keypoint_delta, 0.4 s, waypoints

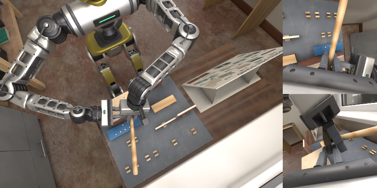R -94 634 148, 95 30 10, 11 1 -99, 17. L -85 630 114, -26 91 -33, -95 -30 -10, 12. Base. Camera 806, -6 94 34, 100 6 0

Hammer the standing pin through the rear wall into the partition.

R500499500499498515502498485 L499501501513504500489497497
